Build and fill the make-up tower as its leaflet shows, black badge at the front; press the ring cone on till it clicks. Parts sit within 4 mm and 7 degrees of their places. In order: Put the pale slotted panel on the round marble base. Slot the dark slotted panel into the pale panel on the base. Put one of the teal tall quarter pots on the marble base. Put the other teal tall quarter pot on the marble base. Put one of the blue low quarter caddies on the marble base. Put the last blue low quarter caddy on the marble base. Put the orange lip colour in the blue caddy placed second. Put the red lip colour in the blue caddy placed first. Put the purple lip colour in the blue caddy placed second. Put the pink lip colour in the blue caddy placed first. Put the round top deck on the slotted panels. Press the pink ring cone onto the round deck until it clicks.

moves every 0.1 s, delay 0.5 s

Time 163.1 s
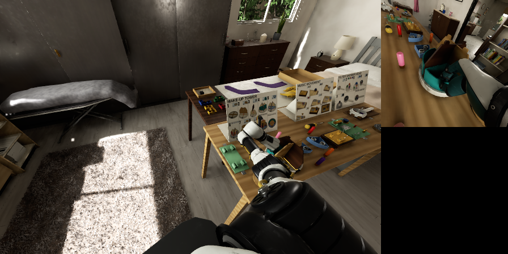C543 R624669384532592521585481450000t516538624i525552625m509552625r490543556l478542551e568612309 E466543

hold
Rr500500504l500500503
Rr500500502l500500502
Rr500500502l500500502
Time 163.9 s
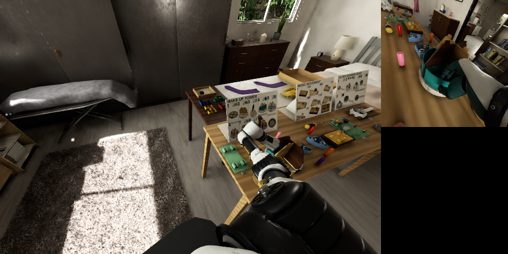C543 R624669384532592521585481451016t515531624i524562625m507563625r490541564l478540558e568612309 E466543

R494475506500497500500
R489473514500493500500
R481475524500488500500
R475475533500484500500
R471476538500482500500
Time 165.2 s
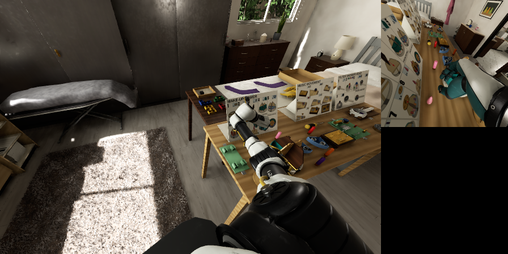C543 R605644410521592532598481490016t515531624i524562625m506563625r490541566l478540559e565607316 E466543

R497498502501498500500
hold
hold
hold
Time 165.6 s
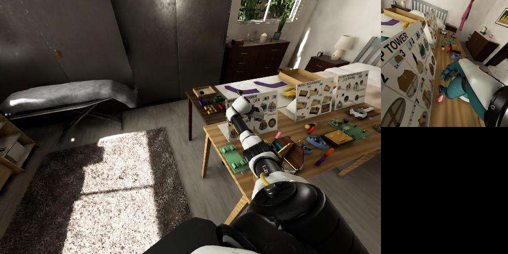C543 R598638420515593535598482505016t515531624i524562625m506563625r490541566l478540559e560605320 E466543

hold
hold
hold
hold
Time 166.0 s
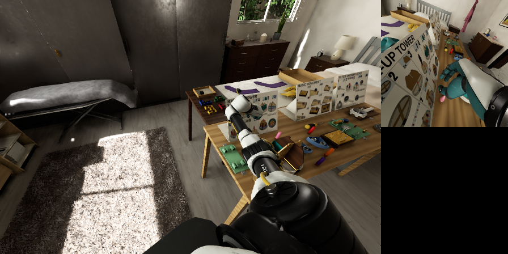C543 R597637421515592536598482507016t515531624i524562625m506563625r490541566l478540559e560605320 E466543

R500500498
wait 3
Rt499499501i500502501m500499500
Rt499490503i499513503m499493496
Rt499475503i496528503m499482477
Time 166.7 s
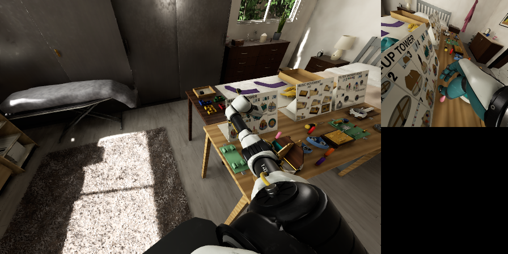C543 R597637421515592536598482507016t515531624i524562625m506563625r490541566l478540559e560605320 E466543

Rt500464500i493536499m500481460
Rt501467496i494530495m501491460
Rt501479496i495516495m501498476
Rm501499490
Rm500499494
Rm500500496
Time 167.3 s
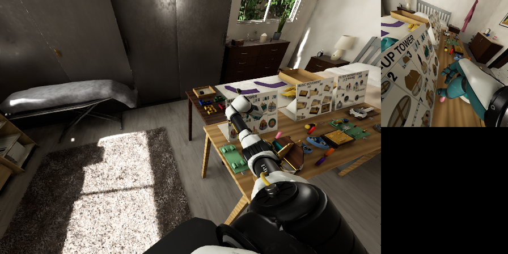C543 R597637421515592536598482507043t514509627i520589628m505545602r490541566l478540559e560605320 E466543

hold
B500499500
B498497499
B496493497
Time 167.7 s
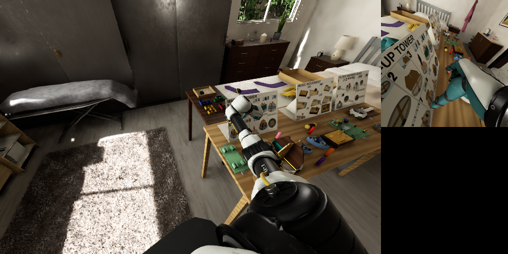C543 R597637421515592536598482507068t515488623i515601625m506542577r490541566l478540559e560605320 E466543

R501500498 B494489495
B493485493
B491482492
B489479491
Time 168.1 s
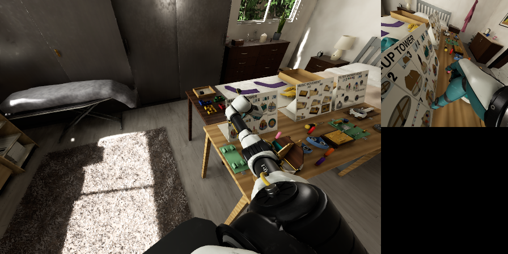C543 R597637421515592536598481507069t515488623i515601625m506543574r490541566l478540559e561605320 E466543

B488477490
B487474489
B484471487
R484469483506498499500 B482469485
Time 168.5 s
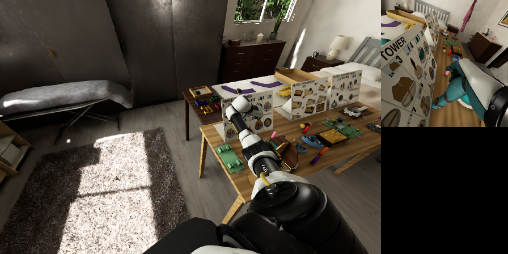C544 R597639419515592535598482507069t515488623i515601625m506543574r490541566l478540559e558604317 E466543

R474458500 B481467484
R464455513514490502500 B480464483
R458453521516488503500 B480462483
R461455519 B481461483
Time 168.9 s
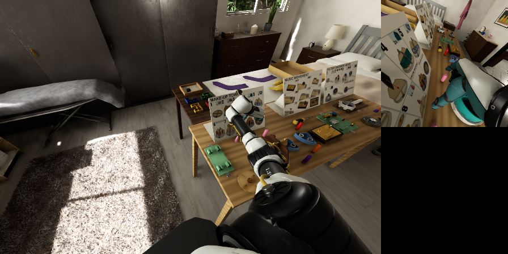C545 R599646406518595525598481503069t515488623i515601625m506543574r490541566l478540559e562605302 E466543

R468461512512492502500 B480461482
B478463481
R474489516503497500500 B479463482
R487511513496500498500 B481463484
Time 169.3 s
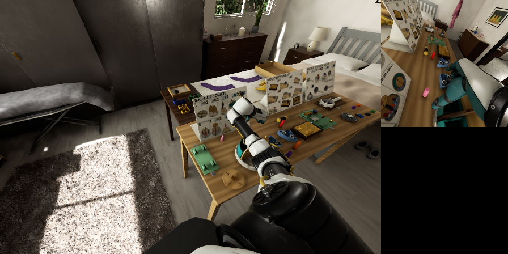C545 R596640409517594531598481504069t515488623i515601625m506543574r490541566l478540559e563605305 E466543

R501520506494502498500 B482463485
R509517499495503499500 B482464485
R511511494 B483467485
R503504494 B483469485
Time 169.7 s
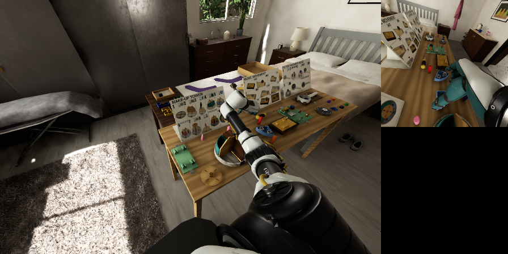C543 R581629422513590542598482509069t515488623i515601625m506543574r490541566l478540559e545605320 E466543

R496500497499500499500 B484471487
B486474488
B487476489
B489479491
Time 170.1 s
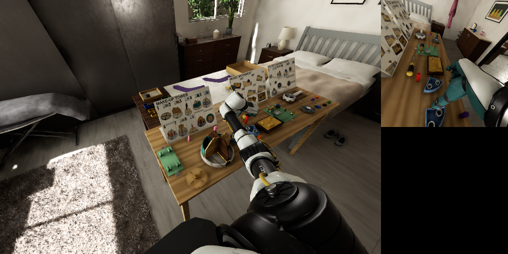C543 R586635419515592536598482507069t515488623i515601625m506543574r490541566l478540559e547605317 E466543

R497502500 B492483493
B493487494
B495490495
B497494497
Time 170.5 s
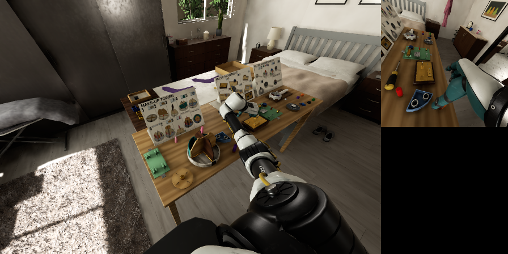C543 R586635419515592535598481506069t515488623i515601625m506543574r490541566l478540559e546605319 E466543

hold
hold
hold
hold
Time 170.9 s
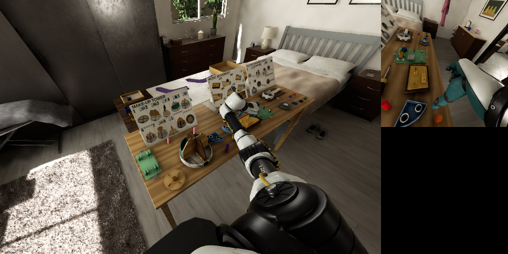C543 R585635419515592535598481506069t515488623i515601625m506543574r490541566l478540559e545605319 E466543

hold
hold
hold
R497501500
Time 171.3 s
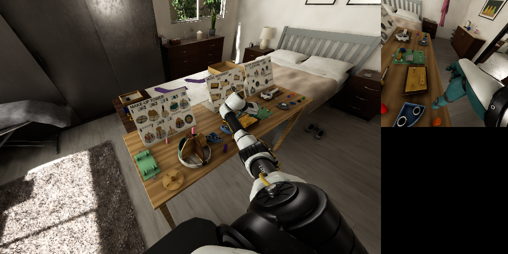C543 R586635419515592535598481506069t515488623i515601625m506543574r490541566l478540559e546605319 E466543

hold
hold
R489505497499494500500t500505501i500496500
R481510494499487501500t500511501i500490500
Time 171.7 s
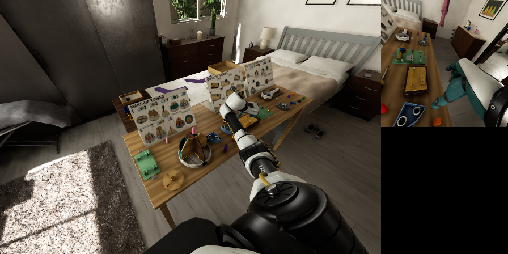C543 R586635419515592535598481506069t515488623i515601625m506543574r490541566l478540559e546605319 E466543

R474515491499481501500t500515501
R468517490499477501500t500513500
R463520490498473502500t500512500i500492499
R461521490497472502500t500513500i500489500
R459522490497472502500t500513500i500488500
R459523490498472502500t500511500i500488500
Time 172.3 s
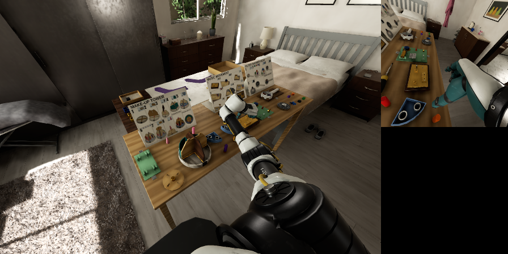C543 R580638417509593537596482521054t516498624i515591626m506543574r490541566l478540559e553608313 E466543

R460523489498472502500t500509500i500488500
R461522489498472502500t500508500i500488500
R463521491498474502500t500509500i500495500
R466520492498476502500t500505500i500495500
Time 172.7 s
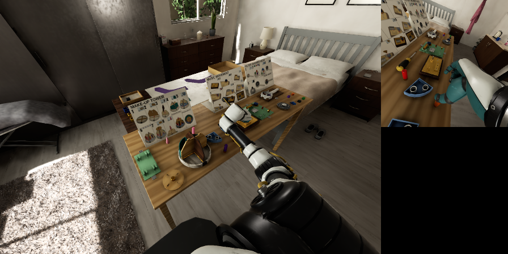C543 R567645413495593535584485552036t515512624i515582625m506543574r490541566l478540559e562612303 E466543

R470519493498479502500t500503500
R473516494498482501500t500502499i500496499
R477514495499485501500t500512497i501487496m500500498r500500498l501500499
R480512495499488501500t500504499i500495499m500501500r500499500l501499500
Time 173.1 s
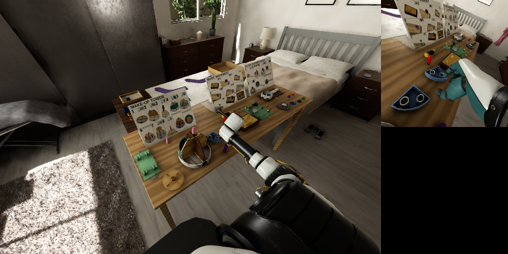C543 R552653408480594528558488581018t515523624i515568626m506543574r490541566l478540559e567613297 E466543

R487509497499493501500t500510498i501491498m500500498r500500498l501500499
R493505499499497500500t500494502i499506502m500500501r500500501l500500501
Rt500495502i499506502l500500501
Ri499508502
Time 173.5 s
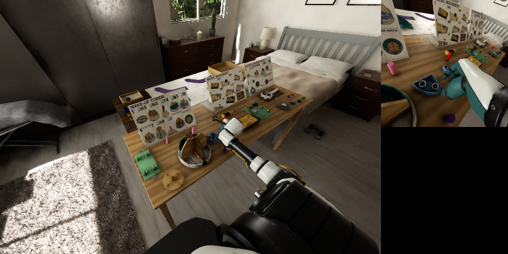C543 R541659405471594520534491594011t516528624i516564625m506543574r490541566l478540559e566614295 E466543

hold
hold
hold
hold
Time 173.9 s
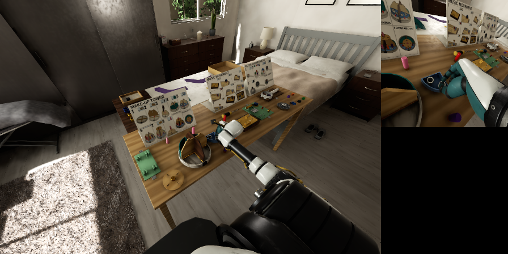C543 R538661404469594517526491596003t515533623i516559624m506543573r490540565l479539559e566615295 E466543

R494505500
R493506500
hold
R495504500
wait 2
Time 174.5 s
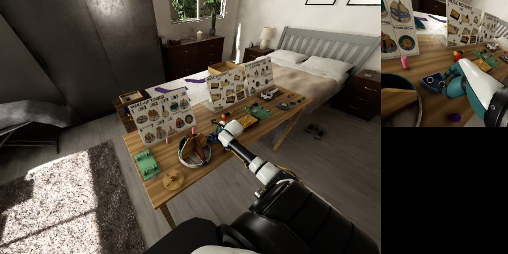C543 R537661404469594517526491596010t515529625i515564626m506543574r490540566l479539560e565615295 E466543

R493515500499499500500
R490526501
R489531502
R489529502500499500500
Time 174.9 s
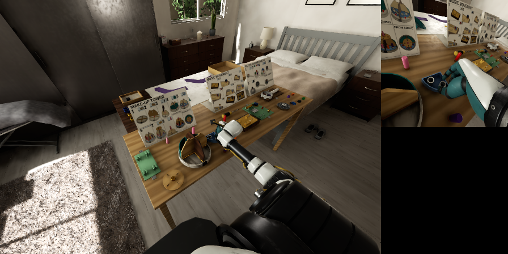C543 R537661404469594517526491596010t515529625i515564626m506543574r490540566l479539560e564615295 E466543

R491526500
R492521499499498500500
R494517499
R495514499
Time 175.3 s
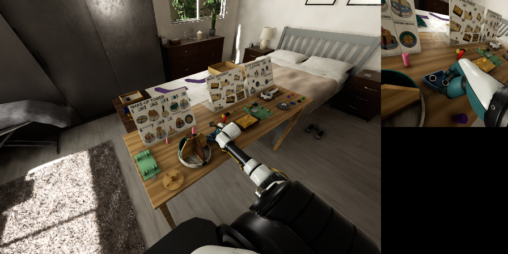C543 R535668405469594516525492596010t515529625i515564626m506543574r490540566l479539560e558619295 E466543

R496513499
R495510499
R496506498
R496503498
